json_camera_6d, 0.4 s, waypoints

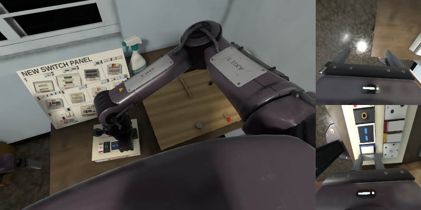R -120 159 626, 0 50 87, -17 -86 49, 33. L -490 238 519, 0 50 87, 94 -30 17, 110. Base. Head -20 60. Camera 697, 0 -50 -87
{"right": {"position": [-0.120, 0.159, 0.626], "rotation": [-0.986, 0.144, -0.082, -0.166, -0.856, 0.489], "gripper": 0.033}, "left": {"position": [-0.490, 0.238, 0.519], "rotation": [-0.341, -0.815, 0.468, 0.940, -0.296, 0.170], "gripper": 0.110}, "base": [0.000, 0.000, 0.000], "head": [-0.348, 1.049]}

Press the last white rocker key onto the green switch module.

{"right": {"position": [-0.121, 0.160, 0.626], "rotation": [-0.986, 0.145, -0.081, -0.166, -0.855, 0.491], "gripper": 0.048}, "left": {"position": [-0.490, 0.238, 0.520], "rotation": [-0.341, -0.815, 0.468, 0.940, -0.295, 0.171], "gripper": 0.110}, "base": [0.000, 0.000, 0.000], "head": [-0.347, 1.049]}
